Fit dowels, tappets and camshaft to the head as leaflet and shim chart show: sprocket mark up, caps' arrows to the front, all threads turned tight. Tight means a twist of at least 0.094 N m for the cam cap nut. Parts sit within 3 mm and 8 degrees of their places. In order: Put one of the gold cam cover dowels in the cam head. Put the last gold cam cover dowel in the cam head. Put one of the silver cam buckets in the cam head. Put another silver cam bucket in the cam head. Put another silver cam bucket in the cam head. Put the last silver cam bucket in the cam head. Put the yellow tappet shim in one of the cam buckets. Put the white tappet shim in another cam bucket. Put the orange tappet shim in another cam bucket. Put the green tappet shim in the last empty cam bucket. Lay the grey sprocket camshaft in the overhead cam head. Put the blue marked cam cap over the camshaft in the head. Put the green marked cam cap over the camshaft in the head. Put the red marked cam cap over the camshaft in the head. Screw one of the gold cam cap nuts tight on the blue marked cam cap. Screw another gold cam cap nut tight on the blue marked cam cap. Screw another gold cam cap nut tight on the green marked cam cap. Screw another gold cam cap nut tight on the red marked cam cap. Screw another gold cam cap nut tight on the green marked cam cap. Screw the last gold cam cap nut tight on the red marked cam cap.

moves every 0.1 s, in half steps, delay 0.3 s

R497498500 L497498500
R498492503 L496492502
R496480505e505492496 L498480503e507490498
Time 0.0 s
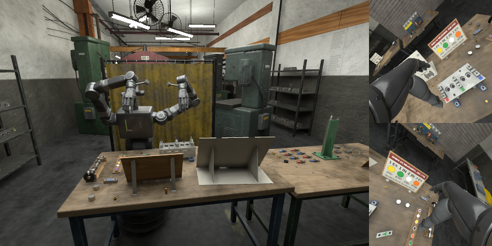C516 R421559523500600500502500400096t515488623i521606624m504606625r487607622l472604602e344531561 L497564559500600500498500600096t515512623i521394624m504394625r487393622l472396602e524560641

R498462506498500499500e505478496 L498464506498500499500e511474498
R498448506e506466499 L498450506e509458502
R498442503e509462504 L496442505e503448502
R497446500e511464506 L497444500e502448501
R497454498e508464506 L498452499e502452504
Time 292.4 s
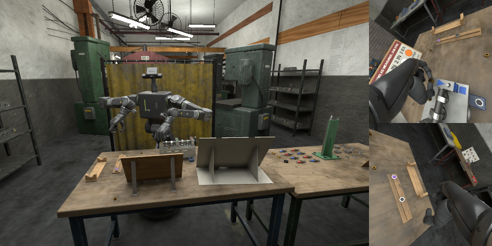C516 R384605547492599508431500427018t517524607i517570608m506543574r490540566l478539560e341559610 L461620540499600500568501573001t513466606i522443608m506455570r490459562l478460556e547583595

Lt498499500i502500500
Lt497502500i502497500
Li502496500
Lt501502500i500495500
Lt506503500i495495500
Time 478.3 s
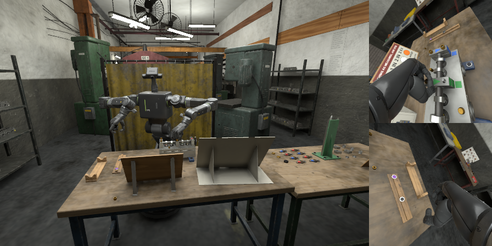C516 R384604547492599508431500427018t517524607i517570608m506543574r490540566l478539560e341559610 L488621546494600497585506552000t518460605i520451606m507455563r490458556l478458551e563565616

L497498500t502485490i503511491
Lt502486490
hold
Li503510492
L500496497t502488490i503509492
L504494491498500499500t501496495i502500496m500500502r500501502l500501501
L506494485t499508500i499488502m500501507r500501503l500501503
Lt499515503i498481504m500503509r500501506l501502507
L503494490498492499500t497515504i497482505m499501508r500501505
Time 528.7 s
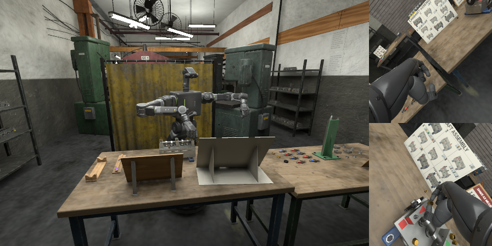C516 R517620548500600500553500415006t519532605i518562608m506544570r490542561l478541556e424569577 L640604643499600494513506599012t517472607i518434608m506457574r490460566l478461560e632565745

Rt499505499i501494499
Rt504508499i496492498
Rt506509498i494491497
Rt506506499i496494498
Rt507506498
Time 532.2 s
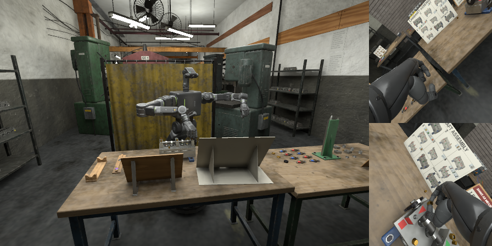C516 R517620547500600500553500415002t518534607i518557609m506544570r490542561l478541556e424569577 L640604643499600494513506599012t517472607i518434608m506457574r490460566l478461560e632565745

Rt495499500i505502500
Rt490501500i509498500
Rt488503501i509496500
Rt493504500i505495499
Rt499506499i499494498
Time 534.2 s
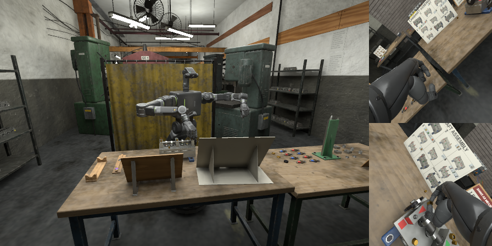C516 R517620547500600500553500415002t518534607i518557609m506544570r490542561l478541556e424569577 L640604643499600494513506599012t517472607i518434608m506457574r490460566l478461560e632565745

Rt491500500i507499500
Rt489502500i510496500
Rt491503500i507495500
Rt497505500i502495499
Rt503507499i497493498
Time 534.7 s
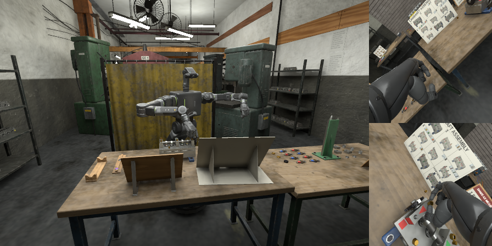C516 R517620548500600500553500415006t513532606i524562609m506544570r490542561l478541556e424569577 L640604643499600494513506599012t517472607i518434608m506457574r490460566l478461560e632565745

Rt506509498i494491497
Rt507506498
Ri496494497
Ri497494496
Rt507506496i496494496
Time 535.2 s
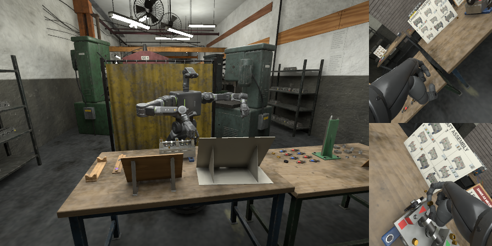C516 R517620547500600500553500415000t509537606i526555608m506544570r490542561l478541556e424569577 L640604643499600494513506599012t517472607i518434608m506457574r490460566l478461560e632565745

Rt507506496
Rt508507496i496494496
Rt507507495i497494495
hold
Rt505508496i499493496
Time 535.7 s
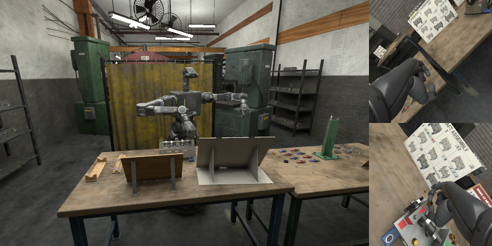C516 R517619547500600500553500415001t513535607i523556609m506544570r490542561l478541556e424569577 L640604643499600494513506599012t517472607i518434608m506457574r490460566l478461560e632565745

Rt502500500i499501500
Rt502499499i499504500
Rt501498499i499505500
Rt498498499i501503500
Rt494499500i506501500
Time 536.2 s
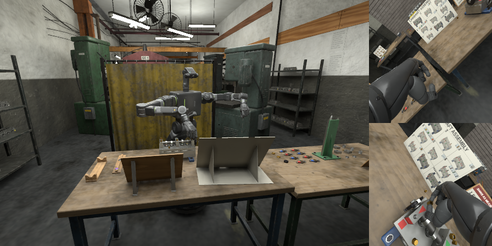C516 R517620547500600500553500415003t519534607i518558609m506544570r490542561l478541556e424569577 L640604643499600494513506599012t517472607i518434608m506457574r490460566l478461560e632565745

Rt489501500i509497500
Rt489503500i508496500
Rt494504500i504495500
Rt501506499i499493498
Rt506508498i496491497
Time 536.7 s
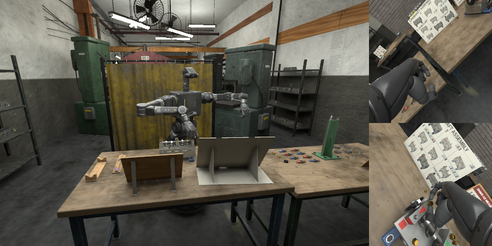C516 R517620547500600500553500415005t511532606i526561609m506544570r490542561l478541556e424569577 L640604643499600494513506599012t517472607i518434608m506457574r490460566l478461560e632565745

Rt506508498i495492497
Rt507506498
Ri496495497
R500502500t508505497i496494496
Ri495494495
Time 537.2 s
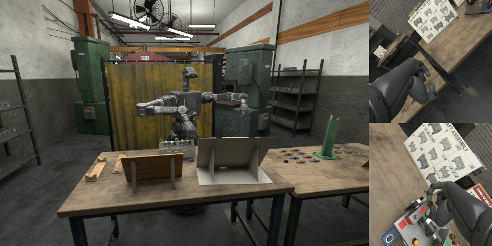C516 R517619547500600500553500415000t509537606i526554609m506544570r490542561l478541556e424569577 L640604643499600494513506599012t517472607i518434608m506457574r490460566l478461560e632565745

Rt508506496
Ri496494496
Rt506508496
Rt505508496
hold
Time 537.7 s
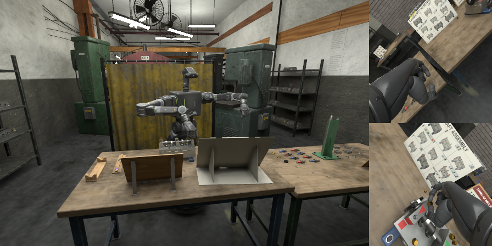C516 R517620547500600500553500415001t515534607i521557609m506544570r490542561l478541556e424569577 L640604643499600494513506599012t517472607i518434608m506457574r490460566l478461560e632565745

Rt502499499i499502499
Rt502498499i499505500
Rt501498499
Rt496499500i504503500
Rt490501500i508499500
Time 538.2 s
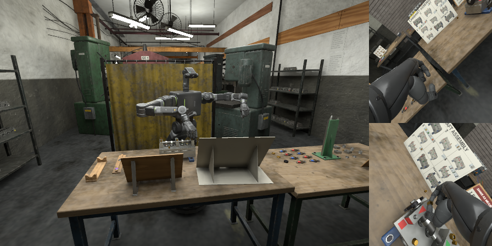C516 R517620547500600500553500415003t519533606i518559608m506544570r490542561l478541556e424569577 L640604643499600494513506599012t517472607i518434608m506457574r490460566l478461560e632565745

Rt488502501i510496500
Rt492503500i506495500
Rt499505499i501494499
Rt504508498i496492497
Rt506509498i494491497
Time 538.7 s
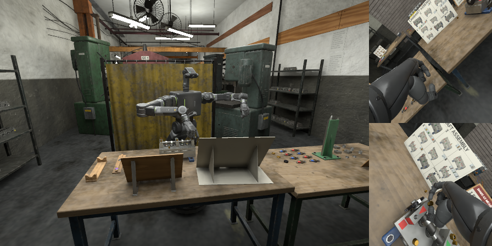C516 R517620548500600500553500415004t508533606i528560609m506544570r490542561l478541556e425569577 L640604643499600494513506599012t517472607i518434608m506457574r490460566l478461560e632565745

Rt507506498i496494497
hold
Rt507506497i497494496
Rt507506497i496494496
Rt507506496i495495496
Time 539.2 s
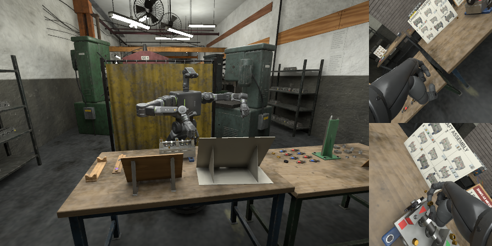C516 R517619547500600500553500415000t509536607i526555609m506544570r490542561l478541556e424569577 L640604643499600494513506599012t517472607i518434608m506457574r490460566l478461560e632565745

Rt508507496
Ri497494496
Rt506508496i498493496
hold
Rt502500499i498501499
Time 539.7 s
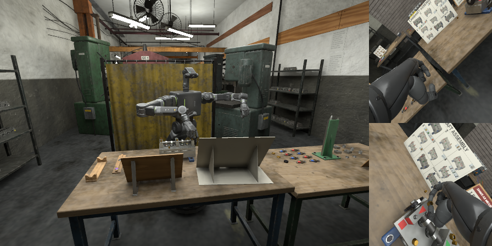C516 R517620547500600500553500415002t515534607i521557609m506544570r490542561l478541556e424569577 L640604643499600494513506599012t517472607i518434608m506457574r490460566l478461560e632565745

Rt502499499i500504500
Rt501498499i499505500
Rt497498499i502503500
Rt493500500i507500500
Rt489502501i510497500
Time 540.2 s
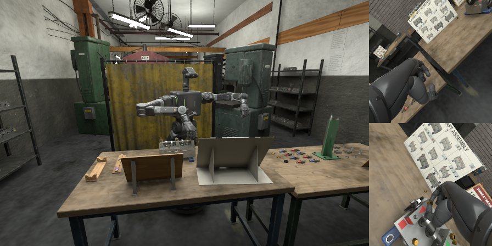C516 R517620548500600500553500415004t519533606i518559609m506544570r490542561l478541556e424569577 L640604643499600494513506599012t517472607i518434608m506457574r490460566l478461560e632565745

Rt490503501i508496500
Rt496504499i503495499
Rt502507498i498493498
Rt506509498i495491497
Rt507507498i495493497
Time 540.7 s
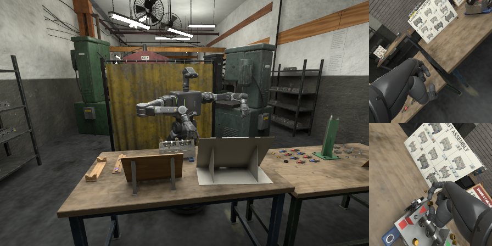C516 R517620548500600500553500415003t507534606i528559609m506544570r490542561l478541556e425569577 L640604643499600494513506599012t517472607i518434608m506457574r490460566l478461560e632565745

hold
Rt507505497
Ri496494496
Rt507506496
Rt507507496i496494496
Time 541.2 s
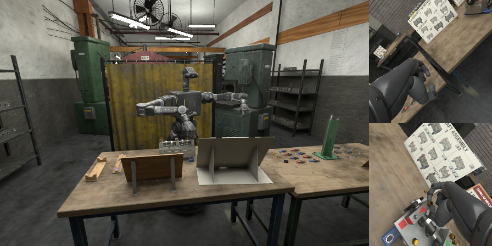C516 R517619547500600500553500415000t510536607i525555609m506544570r490542561l478541556e424569577 L640604643499600494513506599012t517472607i518434608m506457574r490460566l478461560e632565745

Rt507507496i496494496
Rt507508496
hold
Rt502500499i499500499
R500500500t502499499i500503500
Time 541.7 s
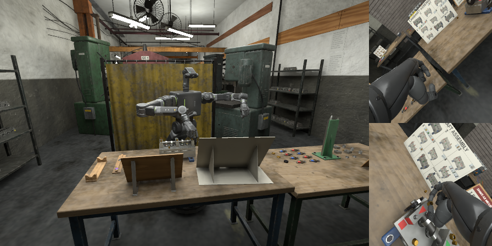C516 R517620547500600500553500415002t516534607i519557609m506544570r490542561l478541556e424569577 L640604643499600494513506599012t517472607i518434608m506457574r490460566l478461560e632565745

Rt501498499i499505500
Rt499498499i501504500
Rt494499500i505502500
Rt490501500i509498500
Rt489503501i509496500
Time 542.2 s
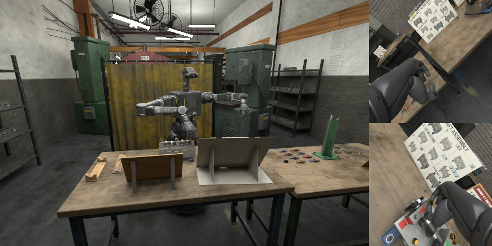C516 R517620548500600500553500415006t519532606i518561609m506544570r490542561l478541556e424569577 L640604643499600494513506599012t517472607i518434608m506457574r490460566l478461560e632565745

Rt493504500i505495499
Rt500506499i500494498
Rt505508498i496492497
Rt507508497i495491497
Rt506506498i496494498
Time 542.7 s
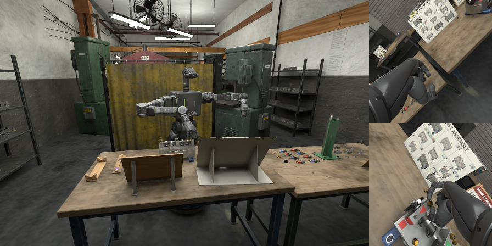C516 R517620547500600500553500415001t507535606i528558608m506544570r490542561l478541556e424569577 L640604643499600494513506599012t517472607i518434608m506457574r490460566l478461560e632565745

Rt507505497
Ri495495497
Rt507506496
Rt508506496i496495496
Ri497494496
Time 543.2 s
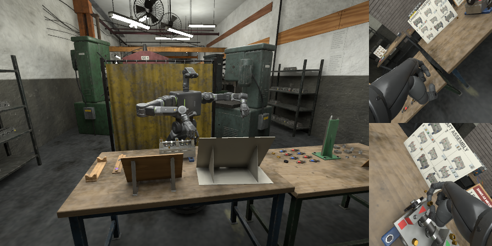C516 R517620547500600500553500415000t510536607i526555609m506544570r490542561l478541556e424569577 L640604643499600494513506599012t517472607i518434608m506457574r490460566l478461560e632565745

Rt507508496i497494496
hold
Rt505508496
Rt502500499i499502500
Rt502498499i499505500
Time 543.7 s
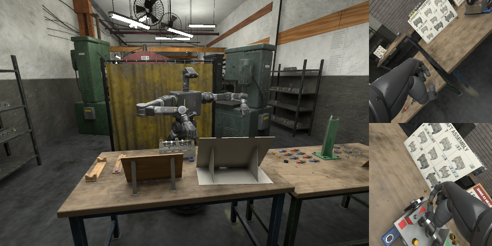C516 R517620547500600500553500415002t516534607i520557609m506544570r490542561l478541556e424569577 L640604643499600494513506599012t517472607i518434608m506457574r490460566l478461560e632565745

hold
Rt497499500i503503500
Rt491500500i507499500
Rt488502500i510496500
Rt491503500i507495500
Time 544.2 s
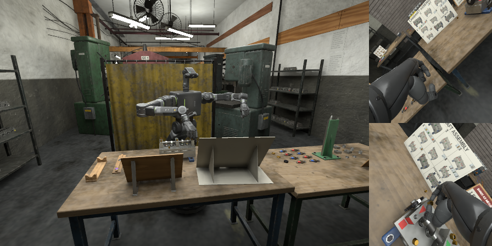C516 R517620548500600500553500415006t520532606i518562609m506544570r490542561l478541556e424569577 L640604643499600494513506599012t517472607i518434608m506457574r490460566l478461560e632565745

Rt497505499i502495499
Rt503507499i497493498
Rt506509498i495491497
Rt507506498
hold
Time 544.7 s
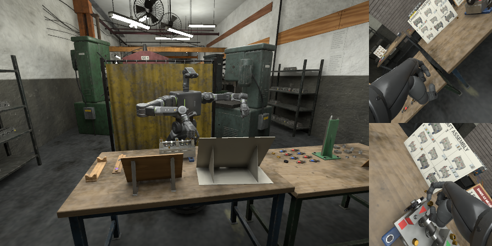C516 R517620547500600500553500415000t508536606i528556608m506544570r490542561l478541556e424569577 L640604643499600494513506599012t517472607i518434608m506457574r490460566l478461560e632565745

Rt507505497i496495496
Rt507506497i495495496
Rt508506496
Ri496494496
Rt507507496i496494496
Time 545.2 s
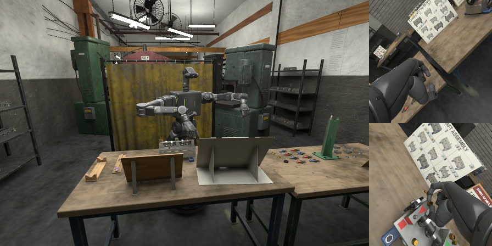C516 R517620547500600500553500415000t511536607i526555609m506544570r490542561l478541556e424569577 L640604643499600494513506599012t517472607i518434608m506457574r490460566l478461560e632565745

Rt506508496
hold
Rt502500499i499501499
Rt502499499i499504499
Rt502498499i499505500
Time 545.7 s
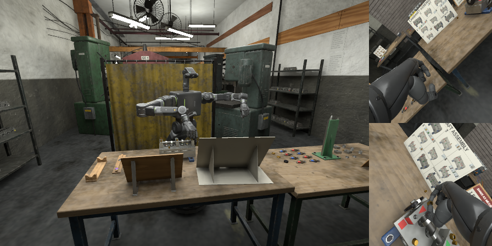C516 R517620547500600500553500415002t517534607i519558609m506544570r490542561l478541556e424569577 L640604643499600494513506599012t517472607i518434608m506457574r490460566l478461560e632565745

Rt499498499i502503500
Rt494499500i506501500
Rt489501500i509497500
Rt489503500i508496500
Rt494504500i504495500
